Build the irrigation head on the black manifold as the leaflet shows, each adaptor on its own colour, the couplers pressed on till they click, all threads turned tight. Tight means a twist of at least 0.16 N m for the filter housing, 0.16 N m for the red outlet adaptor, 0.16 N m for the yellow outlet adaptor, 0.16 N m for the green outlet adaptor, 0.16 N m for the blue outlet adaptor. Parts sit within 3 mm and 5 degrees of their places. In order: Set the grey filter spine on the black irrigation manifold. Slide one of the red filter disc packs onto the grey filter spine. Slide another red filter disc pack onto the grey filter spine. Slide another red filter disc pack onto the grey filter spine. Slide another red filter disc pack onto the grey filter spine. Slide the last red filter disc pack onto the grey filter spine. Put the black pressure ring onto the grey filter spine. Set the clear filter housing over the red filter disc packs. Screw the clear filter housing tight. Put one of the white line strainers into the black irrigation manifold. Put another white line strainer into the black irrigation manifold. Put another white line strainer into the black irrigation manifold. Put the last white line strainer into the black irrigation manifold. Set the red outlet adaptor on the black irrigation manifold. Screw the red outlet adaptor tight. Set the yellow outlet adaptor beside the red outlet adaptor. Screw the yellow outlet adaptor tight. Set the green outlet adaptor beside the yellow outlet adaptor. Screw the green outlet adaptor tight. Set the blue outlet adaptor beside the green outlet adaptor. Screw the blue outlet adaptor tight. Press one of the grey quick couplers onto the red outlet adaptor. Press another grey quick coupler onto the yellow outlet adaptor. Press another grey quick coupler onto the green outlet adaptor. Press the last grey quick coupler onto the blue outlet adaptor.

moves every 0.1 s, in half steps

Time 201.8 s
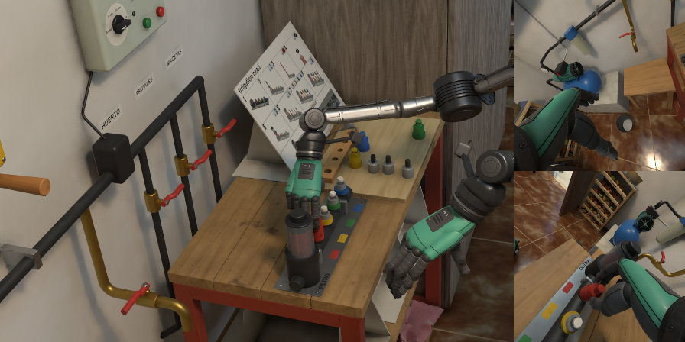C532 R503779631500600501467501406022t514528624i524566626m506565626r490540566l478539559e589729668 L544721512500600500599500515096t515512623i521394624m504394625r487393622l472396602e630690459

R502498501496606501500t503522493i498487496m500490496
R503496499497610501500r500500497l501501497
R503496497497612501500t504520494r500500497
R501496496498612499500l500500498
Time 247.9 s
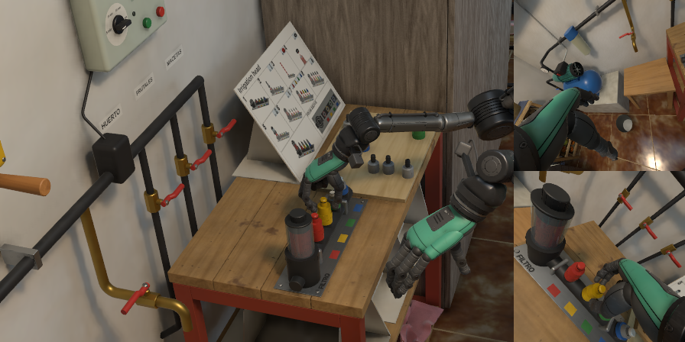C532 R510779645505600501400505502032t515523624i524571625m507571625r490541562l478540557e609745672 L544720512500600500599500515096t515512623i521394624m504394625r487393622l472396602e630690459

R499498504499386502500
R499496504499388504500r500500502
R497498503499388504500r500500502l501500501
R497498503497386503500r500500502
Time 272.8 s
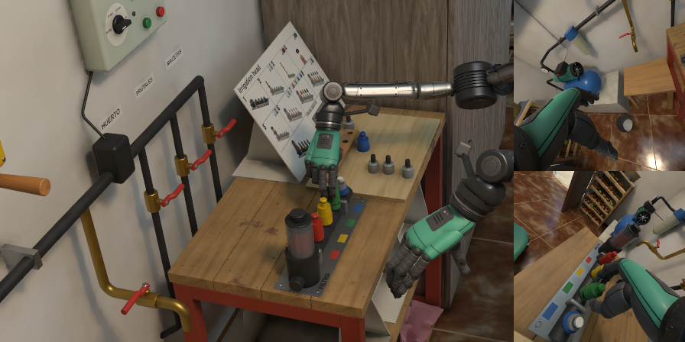C532 R515778660500600501478501402032t514524624i524570625m506570625r490541564l479538559e601730683 L544720512500600500599500515096t515512623i521394624m504394625r487393622l472396602e630690459

R501496498497470501500t501500500
Rr500499501l500501501
R502498501
Rt500503500i500497500m500497500
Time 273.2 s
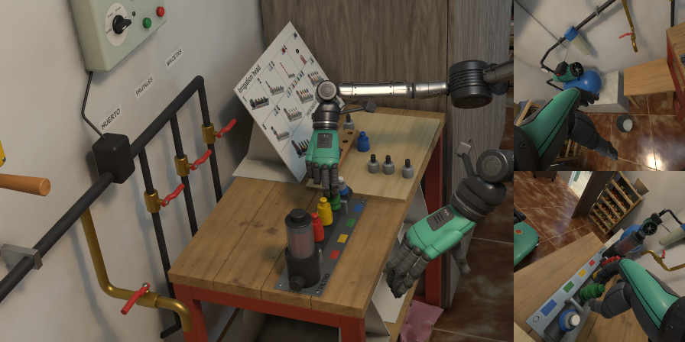C532 R515777660500600500484500401032t515524624i524570625m506570625r490540566l478539559e598728681 L544720512500600500599500515096t515512623i521394624m504394625r487393622l472396602e630690459

R500500500501504498500t500508500i500492500m500495500
R500500500501508498500t500505500i500495500m500495500
R500500500500512500500t500501500i499500500m500495500
R502500501500522500500t500504499i499497499m500498499
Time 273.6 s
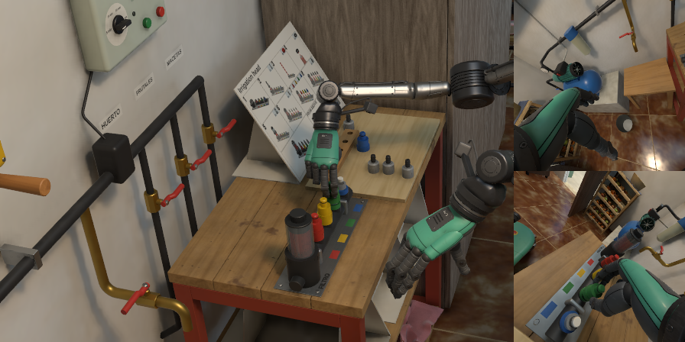C532 R515777660500600500478500403025t515526625i524567626m506566626r490540566l478539560e599729682 L544720512500600500599500515096t515512623i521394624m504394625r487393622l472396602e630690459

R501500503498558499500t501513497i499492498m500496498r500500498l501500498
R501500503498594499500t502520494i499488497m500492496r500500497
R502498501497614501500t503517495i499490497m500493497l501500497e585540530
R503498499497616501500t503517495i498489497m500492497r500500497
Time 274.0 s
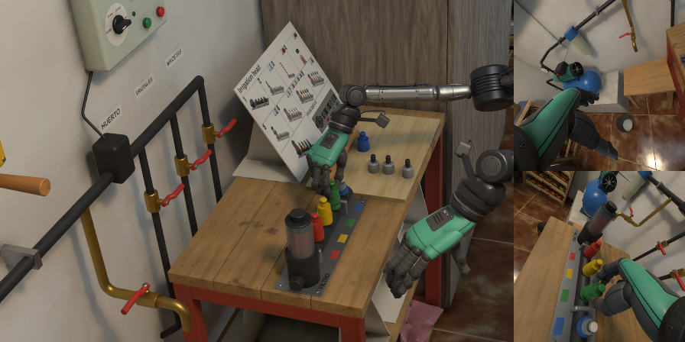C532 R515778660501600501429501429021t514529624i525566625m506565625r490540563l479539557e612735687 L544720512500600500599500515096t515512623i521394624m504394625r487393622l472396602e630690459

R501498498497616501500t504519494i497489497m499491497r500500497l501500498
R501498496498616499500t504520494i497488497r500500497l500500498
R501498496498618499500t505520494r500500497l500500498
R501498498498618499500m500491496l500500498
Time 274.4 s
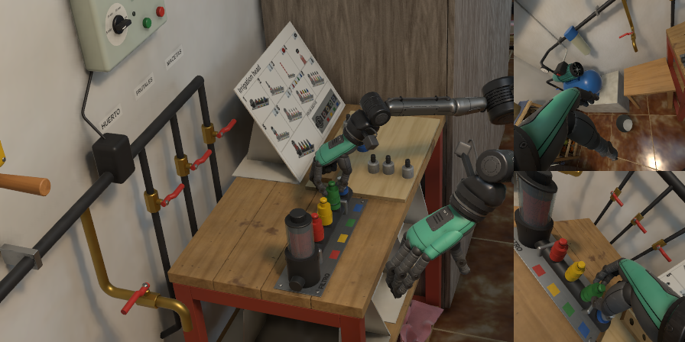C532 R516778660501600499401501515021t513529624i524566626m506565625r490540560l479539554e619743684 L544720512500600500599500515096t515512623i521394624m504394625r487393622l472396602e630690459

R499498497498618499500r500501497l500501498
R499498497500620500500
R499498497501620498500
R499498497499618497500t504521493m500492497r499501499l500501498
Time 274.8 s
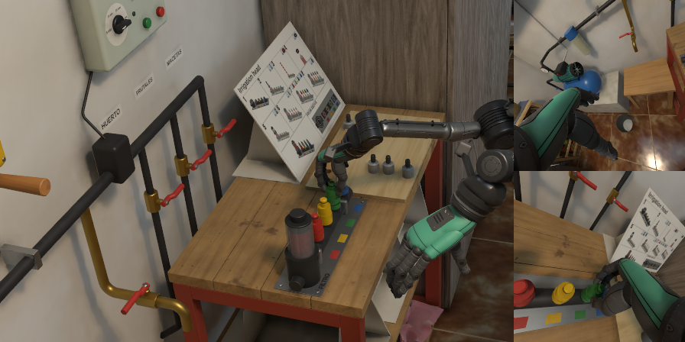C532 R516778660499600499445500584021t514529624i524565626m506564624r490541557l479540553e611749666 L544720512500600500599500515096t515512623i521394624m504394625r487393622l472396602e630690459

R499498497499618496500
R499498497499612496500
R501498496501572496500t505521493r500501499l500501499
R501498496501528498500
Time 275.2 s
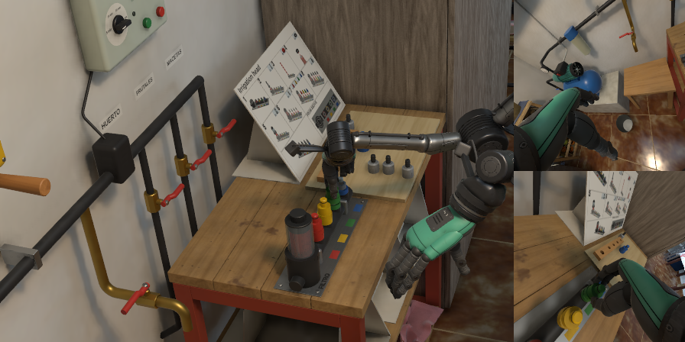C532 R516778659499600500505500600020t514529624i524565626m506564625r490542556l478542551e597744650 L543721512500600500599500515096t515512623i521394624m504394625r487393622l472396602e630690459

hold
hold
R501498498501500498500
hold
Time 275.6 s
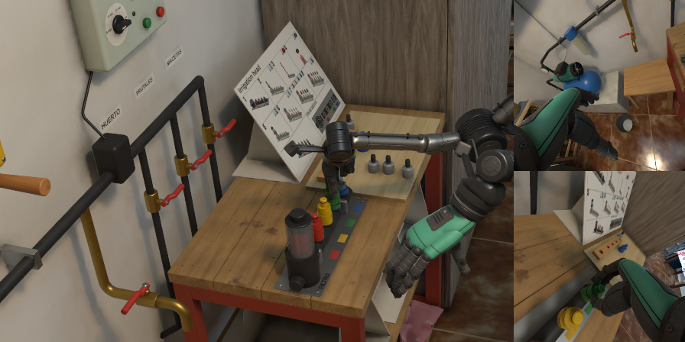C532 R516778659500600501505499600020t514529624i524565626m506564625r490542556l478542551e597744649 L544720512500600500599500515096t515512623i521394624m504394625r487393622l472396602e630690459

Rt503511497i499494498m500496498
R500498500498496499500t500499500i500499500m500499500
R500498500498490499500i500501500m500501500
R500498500500484500500t500498500i500501500m500501500
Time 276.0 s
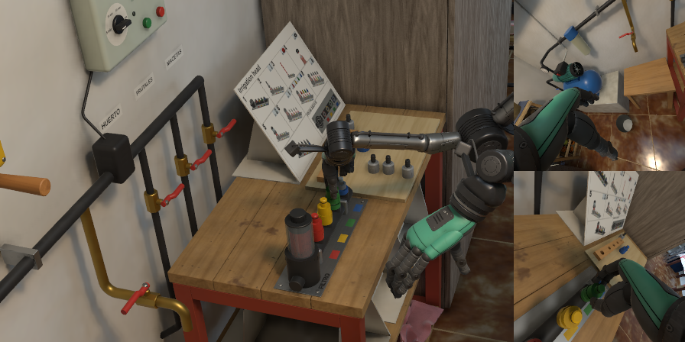C532 R516778659500600500501500600025t514527624i524567626m506566625r490542556l478542551e597744650 L544720512500600500599500515096t515512623i521394624m504394625r487393622l472396602e630690459

R500500500500460500500t500499500i500502500m500502500
R499500502498422499500t500498500i500502500m500502500e550526562
R501498503498394499500t500497500i500503500m500504500
R501498503498384499500m500503499
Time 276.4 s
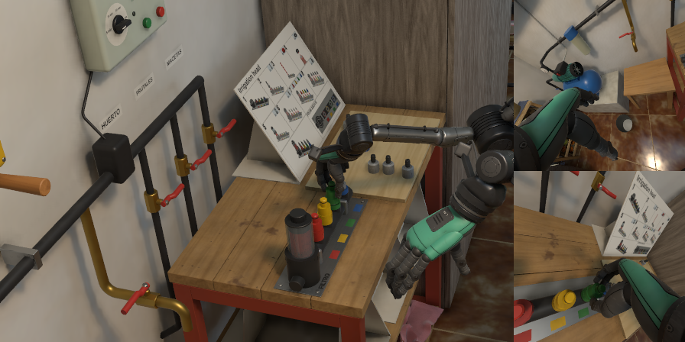C532 R516778660502600499446502584030t514524624i524570626m506569625r490542556l478542551e606748661 L544721512500600500599500515096t515512623i521394624m504394625r487393622l472396602e630690459

R499498502500382500500m500501500r500499502l500499502
R499498502500382500500t501499500r500499504l500499503
R500498500500382500500m500500501l501498506e540470586
R499498502499384502500r500499506l501499503
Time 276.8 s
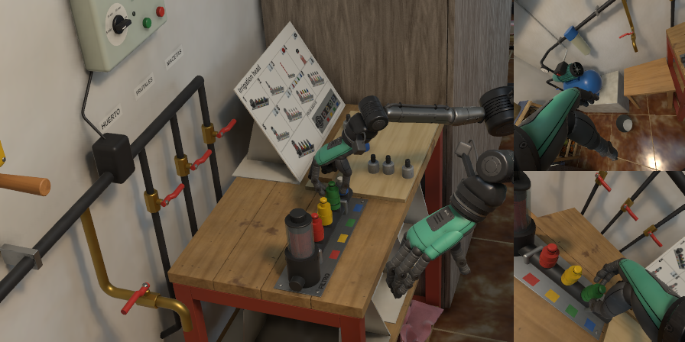C532 R515778660504600500404504526032t515523624i524571626m506570625r490541559l478541554e616746678 L544720512500600500599500515096t515512623i521394624m504394625r487393622l472396602e630690459

R499498504499384502500i500499500l501498504
R499498504499384504500r500500504l501499503
R499498504499384504500r500500502
R499498504499384504500r500500502l500500502
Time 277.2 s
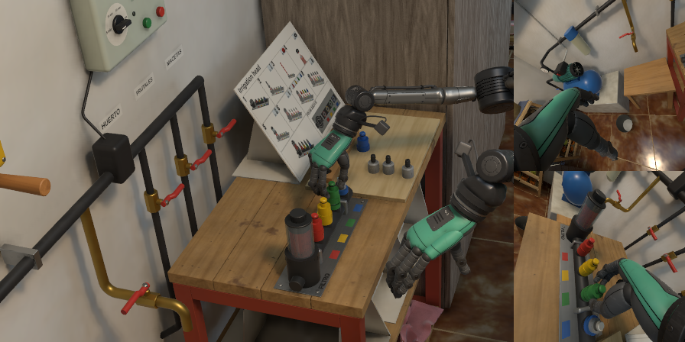C532 R516778660502600503422503438032t515523624i524570626m506570626r490540565l479539558e614737687 L544720512500600500599500515096t515512623i521394624m504394625r487393622l472396602e630690459

R497498503499382504500
R497498501497382501500r500500501
R498496499496406501500
R500496500497452501500
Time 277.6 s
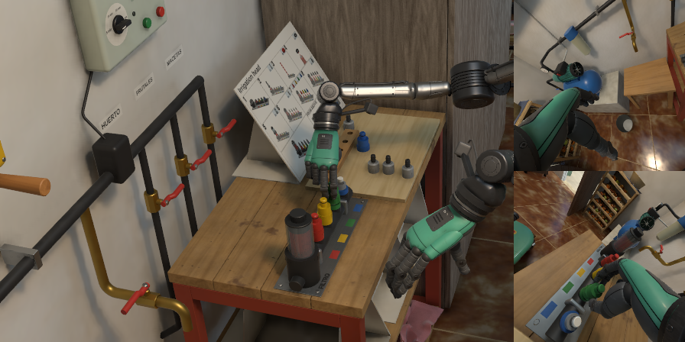C532 R515778660500600500482500402032t515523624i524570626m506570626r490540566l479539559e599729682 L543721512500600500599500515096t515512623i521394624m504394625r487393622l472396602e630690459

R502498501500486500500
hold
hold
R500500500498504499500t500506500i500493500m500494500
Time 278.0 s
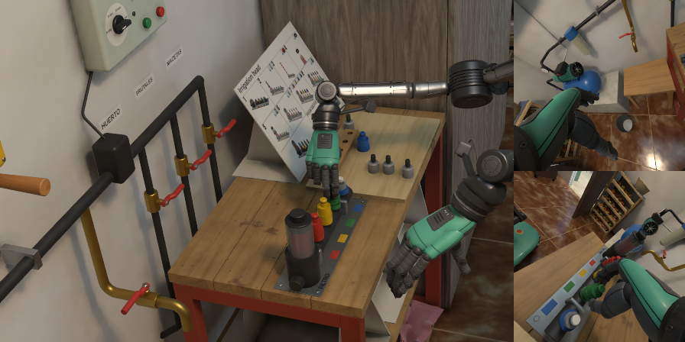C532 R515778660500600500484500401032t515523624i524570626m506570626r490540566l479539559e597728681 L544720512500600500599500515096t515512623i521394624m504394625r487393622l472396602e630690459

R500500500498508499500t500510500
R502500501500514500500t500505500i499493500m500494500
R502498501500524500500t500501499i499496499m500498499
R501500503498558499500t501508498i499493498m500495498r500500499l500500499
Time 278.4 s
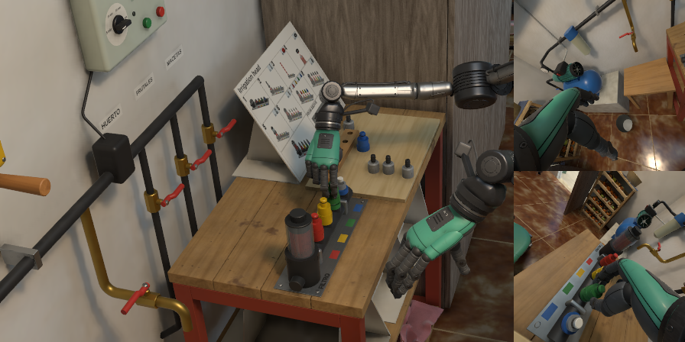C532 R515778660500600500470500405024t514526625i524565626m506566626r490540566l479539559e600730683 L544721512500600500599500515096t515512623i521394624m504394625r487393622l472396602e630690459

R501500503498594499500t503517495i498490496m500492496r500500497l501500497
R501498503498612499500t504523493i498488496m500490496e584540527
R502498501498616499500t504521493i498487496r500500497l501501497
R503498499496618501500r500500497l501501498
